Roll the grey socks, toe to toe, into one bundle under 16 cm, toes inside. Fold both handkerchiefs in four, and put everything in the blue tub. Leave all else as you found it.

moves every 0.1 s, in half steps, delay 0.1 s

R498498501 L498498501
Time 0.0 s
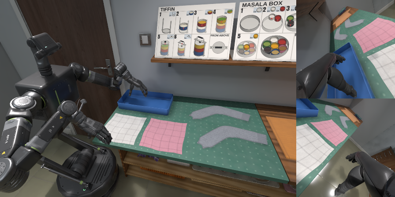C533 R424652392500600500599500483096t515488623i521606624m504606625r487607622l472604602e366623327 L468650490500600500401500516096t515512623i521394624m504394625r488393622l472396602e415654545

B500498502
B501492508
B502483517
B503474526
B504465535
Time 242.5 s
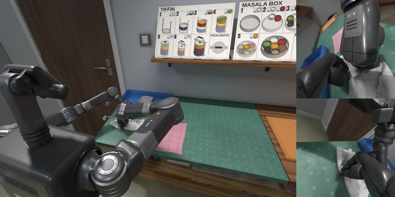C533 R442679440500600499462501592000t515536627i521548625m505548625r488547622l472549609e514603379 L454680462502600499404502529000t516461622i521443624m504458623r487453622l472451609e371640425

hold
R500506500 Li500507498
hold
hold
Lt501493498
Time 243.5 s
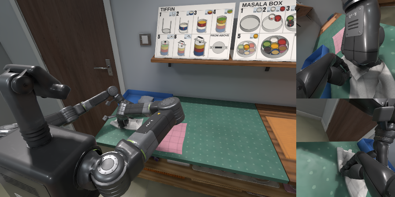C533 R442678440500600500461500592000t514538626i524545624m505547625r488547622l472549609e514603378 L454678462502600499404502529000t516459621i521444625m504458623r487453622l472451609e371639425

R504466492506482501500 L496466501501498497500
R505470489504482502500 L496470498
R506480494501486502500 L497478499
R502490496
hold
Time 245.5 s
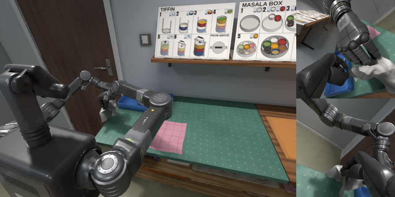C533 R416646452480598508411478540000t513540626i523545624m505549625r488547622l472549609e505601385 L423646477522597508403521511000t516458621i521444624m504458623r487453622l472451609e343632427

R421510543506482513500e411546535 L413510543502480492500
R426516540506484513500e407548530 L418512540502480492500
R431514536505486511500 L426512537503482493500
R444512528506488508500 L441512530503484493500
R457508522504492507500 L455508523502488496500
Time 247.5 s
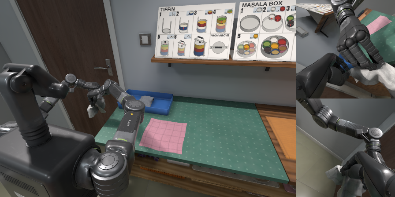C533 R393649466467594509409465524000t512540626i523544624m505549625r488547622l472549609e474615395 L399649491528595514405530492000t516458621i521444624m504458623r487453622l472451609e327635422

B543533466
B547535462
B546534462
B541531466
B533525473
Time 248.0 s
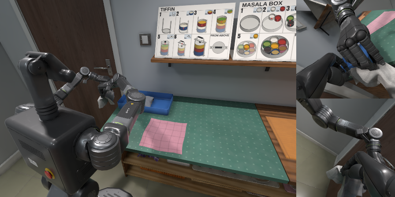C533 R404650497468594512413466536000t513540626i523545624m505549625r488547622l472549609e475615412 L414651521530595510405530505000t516458621i521444624m504458623r487453622l472451609e333635457

B521516482
B509507493
R501494490
hold
hold
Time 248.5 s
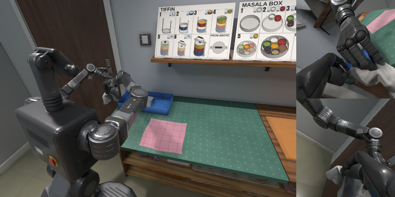C533 R409649505469594514415466539000t513540626i523545624m505549625r488547622l472549609e478614420 L419649528530595509405530509000t516458621i521444624m504458623r487453622l472451609e336635472

hold
hold
hold
hold
hold
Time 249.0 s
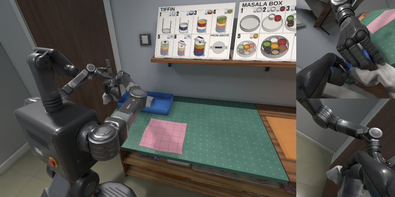C533 R409650505469594514415466539000t513540626i523545624m505549625r488547622l472549609e476615420 L419650529530595509405530509000t516458621i521444624m504458623r487453622l472451609e337635472

hold
hold
hold
hold
hold
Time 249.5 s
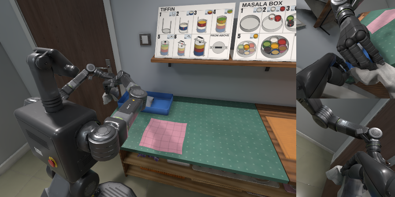C533 R409650505469594514415466539000t513540626i523545624m505549625r488547622l472549609e476615420 L419650529530595509405530509000t516458621i521444624m504458623r487453622l472451609e337635472

hold
hold
hold
hold
hold
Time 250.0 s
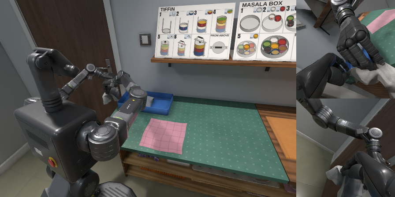C533 R409650505469594514415466539000t513540626i523545624m505549625r488547622l472549609e476615420 L419650529530595509405530509000t516458621i521444624m504458623r487453622l472451609e337635472

hold
hold
hold
hold
R501498497500502500500
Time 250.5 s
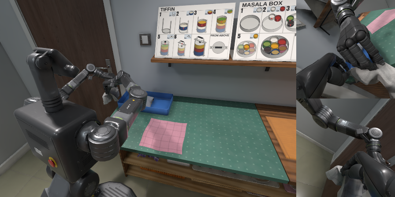C533 R409650505469594514415466539000t513540626i523545624m505549625r488547622l472549609e476615420 L419650529530595509405530509000t516458621i521444624m504458623r487453622l472451609e337635472

R507498500499512498500 L507496500501502502500
R514498503497524495500 L512496504501504502500
R518498505496532493500 L517496508501506502500
R518498505493534493500 L518496509501506504500
R516498506493534493500 L518496509501506504500
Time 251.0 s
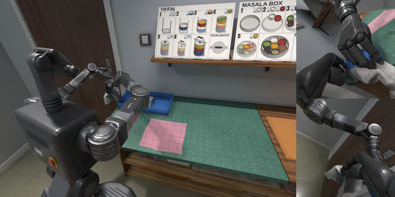C533 R412650506474595516421470553000t513540626i523545624m505549625r488547622l472549609e480612419 L421650530530595508405529512000t516458621i521444624m504458623r487453622l472451609e340634473

R517498508493534493500 L517496508502506503500
R517500508494534492500e502468499 L517496508502506503500
R516498506494532492500e499474498 L514496507502506503500
R512498504496528493500e496482501 L514496507
R511498502497522495500e492486506 L511498505501504502500
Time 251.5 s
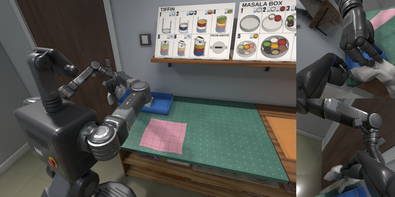C533 R416651509485598516437478575000t514540626i524546624m505549626r488547622l472549609e482604418 L425650533527596508405525517000t516458621i521444624m504458623r487453622l472451609e347631476

R506498501498514497500
L503496498
hold
hold
hold
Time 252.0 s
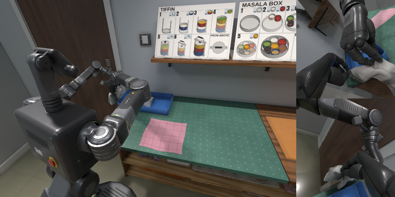C533 R417651509489598516443480580000t514540626i524546624m505549626r488547622l472549609e482601419 L426650533527596507405525518000t516458621i521444624m504458623r487453622l472451609e350630477

hold
hold
R502496496
hold
hold
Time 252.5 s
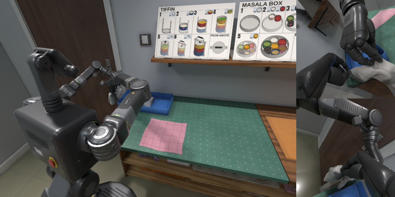C533 R417651509489598516443480580000t514540626i524546624m505549626r488547622l472549609e482601419 L426650533527596508405525518000t516458621i521444624m504458623r487453622l472451609e350630477

hold
hold
hold
hold
hold
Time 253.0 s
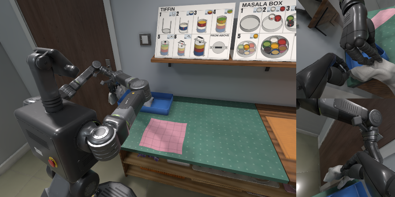C533 R417651509489598516443480580000t514540626i524546624m505549626r488547622l472549609e482601419 L426650533527596508405525518000t516458621i521444624m504458623r487453622l472451609e350630477

R518504505502494503500 L523502506498502504500
R536512515506486506500 L543506515
R554522517507482507500 L560512515497504507500
R558524507510482508500 L559516506500502507500
R553524494510484508500 L556518494500502507500
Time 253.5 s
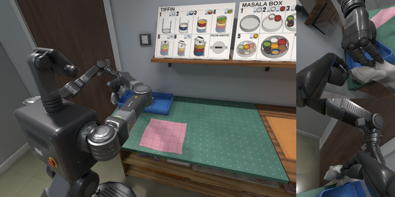C533 R424654512484597518437476574000t514540626i524546624m505549626r488547622l472549609e484608418 L434652536524597505405522520000t516458621i521444624m504458623r487453622l472451609e359626478

R551524483510484508500 L552522485502500506500
R549526477507482507500 L551524479503500508500
R550528474506480508500 L550528474503500508500
R549530472506480508500 L549528472504500509500
R546530472506478508500 L545530470504500509500
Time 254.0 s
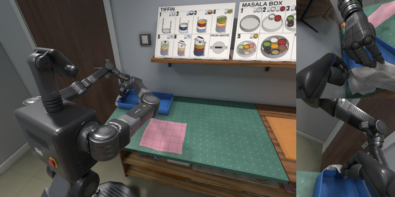C533 R435660509476595522430467563000t513540626i524546624m505549626r488547622l472549609e492621413 L446658533518598506404517520000t516458621i521444624m504458623r487453622l472451609e370626477

R545530470504478507500 L547530469504500509500
R544528469503478505500e508526487 L546530467502500511500
R545528470502482503500e508518487 L547530469502500511500
R545526470502482503500e506514491 L545528470504500509500
R546526472501484502500e502514492 L548528471503500508500
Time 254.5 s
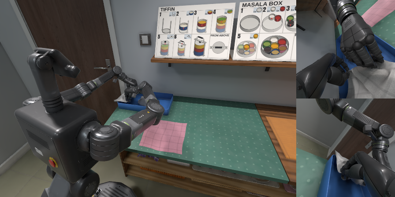C533 R447668502467592520421461548000t513540626i524545624m505549626r488547622l472549609e495629408 L458667526509599508402507521000t516458621i521444624m504458623r487453622l472451609e378628475

R546522472500486500500e501510494 L545528470501500509500
R541520475500488500500e499506496 L543524474503500508500
R533516478500490500500 L533520478502500506500
R519510485500494500500 L520512487
R507502493 L507502493501500502500
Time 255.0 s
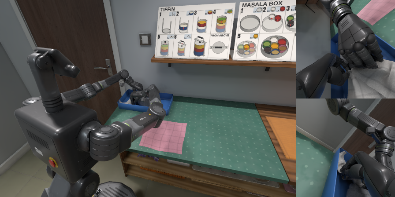C533 R457673497464592517417460539000t513540626i523545624m505549626r488547622l472549609e497632406 L468674520502600509402500521000t516458621i521444624m504458623r487453622l472451609e387628471

hold
hold
hold
hold
hold
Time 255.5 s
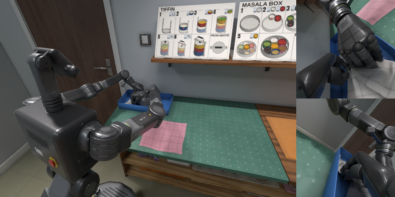C533 R457674497464592516417461539000t513540626i523545624m505549626r488547622l472549609e497632406 L468674520502600510402500521000t516458621i521444624m504458623r487453622l472451609e388628471

R498498497
hold
hold
hold
Rt504527490i496493497m500494497r500502500l500502500 Lt501492497i500507498m501499500r500498500l499498500
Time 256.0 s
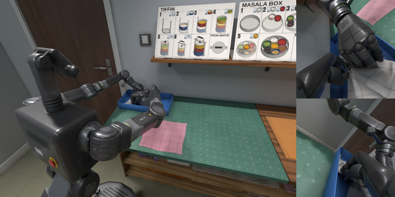C533 R457674497464592516417461539000t513540626i523545624m505549626r488547622l472549609e497632406 L468674520502600510402500521000t516458621i521444624m504458623r487453622l472451609e388628471

R498496497t503510496i498503500m499505499r499509500l499507501 L499494498t500502501i500499500m500490502r500491501l499493501
Rt502490499i500517502m499516501r499518501l499518501 Lt499514503i500489501m500477503r499482500l499483501
R499494498t503482499i500522502m500519501r500522501l499520500 L499494496t499518503i500486501m499477503r500478501l500482500
Rt504480499i499522500m501516500r501514500l501515499 L499494496t499516502i500488501m500486500r500486499
R501490497t501489499i499513499r501507499 L499490496t500508501m500491499r501493499l501492499
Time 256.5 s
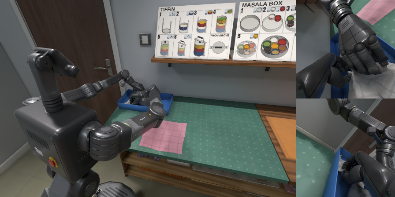C533 R457674496464592516417461539012t514534625i522559626m504563626r487564623l471565610e497632406 L468673520502600510402500521018t515469624i521435625m504438626r487436622l471436610e388627471

R503470498499500498500i500504499m500503499l501503499 L501470497499498498500l501495500
R508448497499500496500 L501448494497498495500
R509436496496500491500l500501500 L486430497496498493500
R508442494494502487500t500501500 L465430497494498494500t500499500e456488520
R503450498493504486500 L440434499494496494500e432496524
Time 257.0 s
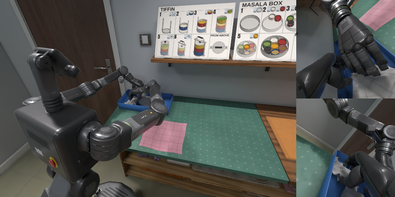C533 R459664496468594515415465539033t515523624i521571625m504571625r488571622l472573609e499628406 L467663520505600508402503520033t515477625i521430626m504429625r488429621l473427610e386625472

R499462498493506486500 L425444499494496494500
R499468498492506484500 L416450500496494493500
R498476497492506484500 L415458499496494493500
R497480499492506484500 L413464493495494496500
R497484499493506486500 L413470488493494497500
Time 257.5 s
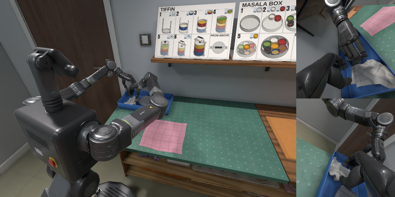C533 R459657496481598510413479545032t515523624i521571625m504571625r488571622l472573609e501619407 L449651520510599504402509515032t515477625i521430626m504429625r488429621l473427610e367627477

R496488498494506487500 L411476485494494499500
R496490498494508487500 L411484485496492501500
R494492499492508488500 L411486482496492501500
R496492501492506488500e486472512 L413488481496492501500
R496494498493506490500 L417488480496494501500
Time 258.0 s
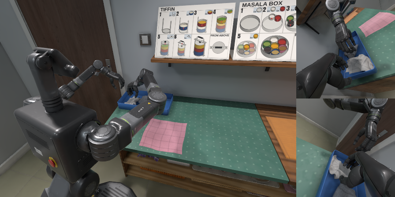C533 R459655496492600504415491551032t515523624i521571625m504571625r488571622l472573609e500613409 L427647517511599501401511509032t515477625i521430626m504429625r488429621l473427610e346630476

R496494498495506489500 L428492483497494502500
R498496497496504491500 L442492485e445494486
R499496498496504493500 L456492488498496501500
L474494493
L489496495
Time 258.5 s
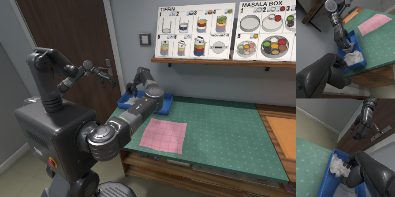C533 R458654496500600500416500555032t515523624i521571625m504571625r488571622l472573609e498608410 L412645513510599500401510504032t515477625i521430626m504429625r488429621l473427610e330630472

R501496497
hold
hold
hold
R501498497
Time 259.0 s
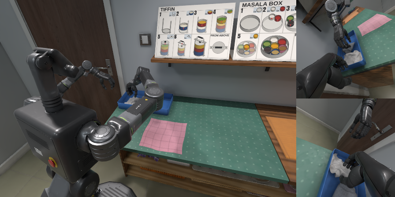C533 R458654497500600499417500555032t515523624i521571625m504571625r488571622l472573609e497608411 L411645513510600500401510504032t515477625i521430626m504429625r488429621l473427610e329630472

Rt515504501i500511501m500505502r500501500
Rt539525493i502535497m500522504r499512502l499504500
Rt550545477i504555485m500556496r497540498l496513499
Rt535559461i505556474m500567482r496557488l490534489
Rt501560455i503532481m501553475r496556476l490538482
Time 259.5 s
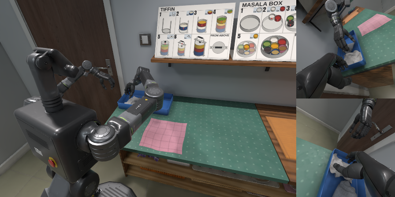C533 R458654497500600499417500555044t563555612i524616618m504612628r486598623l470582609e497608411 L411645513510600500401510504032t515477625i521430626m504429625r488429621l473427610e329630472

Rt486539470i501514489m501523485r498534478l493530482
Rt490516487i500506493m500509492r499510492l498512490
Rt495501501i501501499m500495504r500498501l499505495
Rt497492510i502489510m500454520r501475516l500493505
Rt489485516i503480516m501405502r505422511l506456514
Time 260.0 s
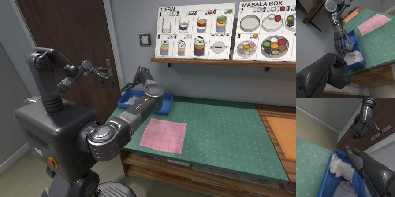C533 R458654497500600499417500555026t558601576i527640601m504644610r483638604l461618590e497608411 L411645513510600500401510504032t515477625i521430626m504429625r488429621l473427610e329630472

Rt480480516i502477516m501403455r507402472l515423492
Rt479485511m500443438r506430440l515432460
Rt487491505i500491505l515468452
Rt494497500i500493503l506495475
Rt499498500r500501494l500500493
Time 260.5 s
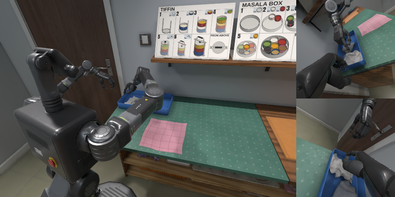C533 R458654497500600499417500555000t534580596i529614620m505540566r490537561l478537559e497608411 L411645513510600500401510504032t515477625i521430626m504429625r488429621l473427610e329630472

R497500499500498500500t500498499l499500498
R486508504501486497500l500501497
R472518512501476497500
R462530515501470497500
R464540514499470498500
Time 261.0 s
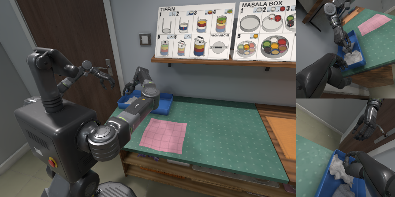C533 R455657498501600500411501546000t533578594i529610621m505540564r490538558l478537555e493609413 L411645513510600500401510504032t515477625i521430626m504429625r488429621l473427610e329630472

R473550506499478498500
R483556499
R493558497
R495554496
R495544496
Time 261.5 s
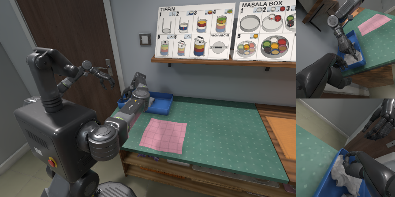C533 R450670500502600499406502535000t533578594i529610621m505540564r490538558l478538555e480615419 L411645513510600500401510504032t515477625i521430626m504429625r488429621l473427610e329630472

R497532495
R498516497
hold
hold
hold
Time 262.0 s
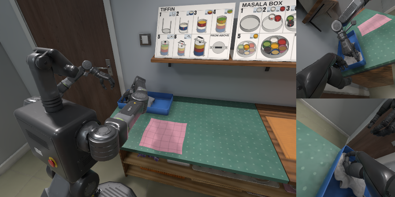C533 R449676500502600499406502535000t533578594i529610621m505540564r490538558l478538555e477619419 L411645513510600500401510504032t515477625i521430626m504429625r488429621l473427610e329630472

hold
hold
R502496496
hold
hold
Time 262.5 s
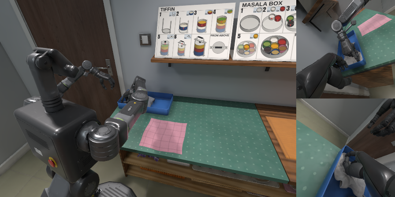C533 R449676500502600499406502535000t533578594i529610621m505540564r490538558l478538555e477619419 L411645513510600500401510504032t515477625i521430626m504429625r488429621l473427610e329630472

hold
hold
R500500493500504500500
R499504488501508502500
R500506486501510502500
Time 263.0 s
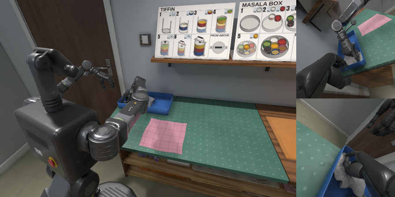C533 R449676500502600499407502536000t533578594i529610621m505540564r490538558l478538555e478619419 L411645513510600500401510504032t515477625i521430626m504429625r488429621l473427610e329630472

R500506486501510502500e532504486
R499508488501510502500
R499510491501508502500
R498510494501506502500
R499510496
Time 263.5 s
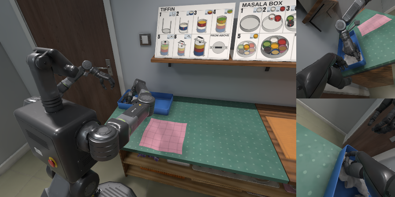C533 R449679498501600500410501543000t533578594i529610621m505540564r490538558l478538555e486621415 L411645513510600500401510504032t515477625i521430626m504429625r488429621l473427610e329630472

R499510496
R501510494
R501496497i499500500
hold
hold
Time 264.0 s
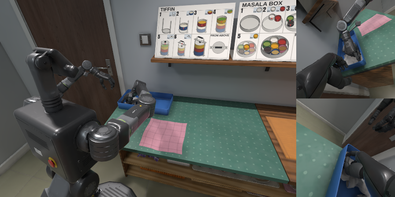C533 R449680498500600500410500544000t533578594i529611621m505540564r490538558l478538555e487622415 L411645513510600500401510504032t515477625i521430626m504429625r488429621l473427610e329630472

hold
hold
R501498494
Ri501499501
R502502496
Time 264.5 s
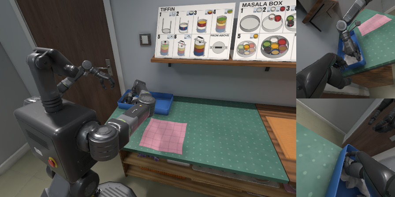C533 R449680498501600500410501544000t533578594i528610621m505540564r490538558l478538555e487622415 L411645513510600500401510504032t515477625i521430626m504429625r488429621l473427610e329630472

R502504499501506502500
R503506505501518502500
R503506512502530503500
R507504517502538503500
R505502518502540503500i498497501
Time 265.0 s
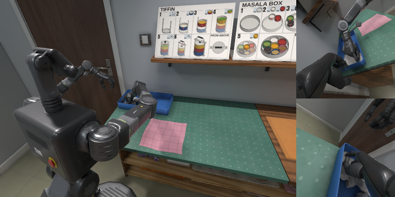C533 R449680500498600501417498556000t533578594i530611621m505540564r490538558l478538555e488623414 L411645513510600500401510504032t515477625i521430626m504429625r488429621l473427610e329630472

R504500521501538502500
R504500517503532501500
hold
R501500502i499498500
hold
